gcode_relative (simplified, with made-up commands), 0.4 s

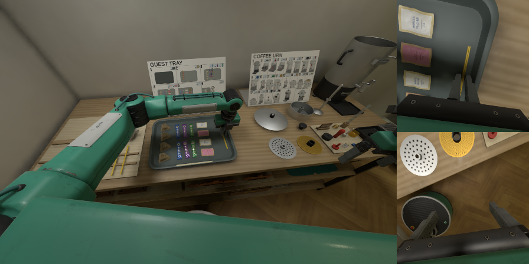R 379 -506 172, -1 0 -100, 0 -100 0, 110. L 574 -84 27, 0 0 -100, 23 -97 0, 10. Base. Camera 131 5 562, 63 6 -77, 9 -100 0

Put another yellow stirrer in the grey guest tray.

T2 G91 G1 X-20.1 Y50.3 Z33.1 A0.0 B0.0 C0.0 S9.8
